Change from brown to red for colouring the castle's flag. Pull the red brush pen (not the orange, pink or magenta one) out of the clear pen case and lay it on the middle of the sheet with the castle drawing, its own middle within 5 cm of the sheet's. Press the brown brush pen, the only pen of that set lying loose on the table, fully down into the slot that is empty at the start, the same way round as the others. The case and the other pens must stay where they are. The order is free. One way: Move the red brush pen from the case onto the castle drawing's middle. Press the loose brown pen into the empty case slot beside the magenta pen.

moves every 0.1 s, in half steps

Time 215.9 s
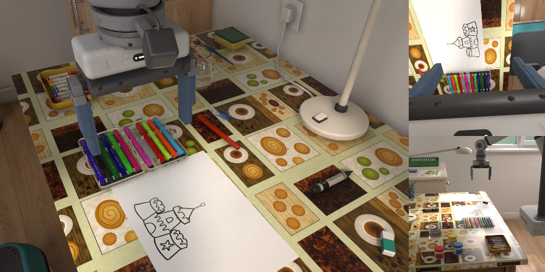C540 R485570333500600501414501449110e398475331

R500500500500500500460
R498512507500500500460
R497534516501500497460
R493558536504500494460
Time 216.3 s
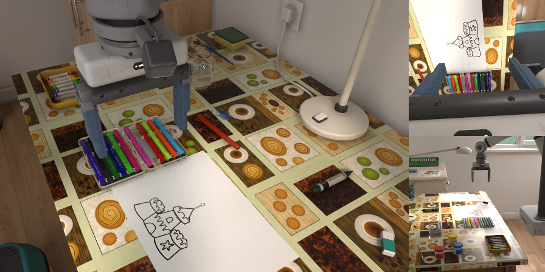C540 R485575335502600501414502449094e399475331

R490574558505500490460
R485580579506500487460
R483580592509500484460
R483578597511500483460
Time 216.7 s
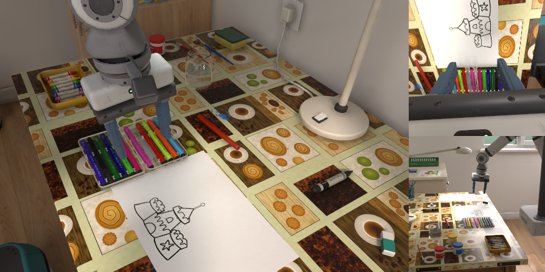C540 R481591351511599507415513450058e401476336

R482574601511500482460
R481570604511500482463
R481568604511500482500
R484566601511500483500
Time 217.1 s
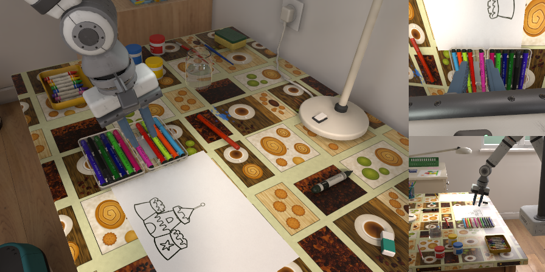C540 R478606372523596513417527451022e404479344

R484564596510500486500
R485552579507500489500
R489538559
R493522536503500497500
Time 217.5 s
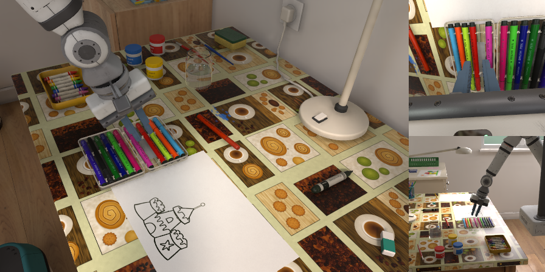C540 R475616386529594516419533452016e408484354

hold
hold
hold
R503502501
